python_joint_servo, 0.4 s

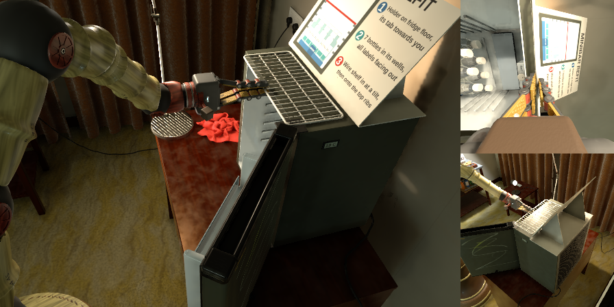R joints -36 20 24 95 63 -67 -125, 754 238 1251, 94 -33 -2, 1 -1 100, 5. Torso joints 269. Base. Camera 193 -358 1780, 45 57 -69, 81 -59 5
arm.servo_j([-0.620, 0.344, 0.415, 1.667, 1.093, -1.174, -2.185])
arm.gripper.move(0.005)
torso.move(0.269)
base.move(0.000, 0.000, 0.000)

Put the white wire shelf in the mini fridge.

arm.servo_j([-0.660, 0.293, 0.408, 1.705, 1.134, -1.191, -2.212])
arm.gripper.move(0.000)
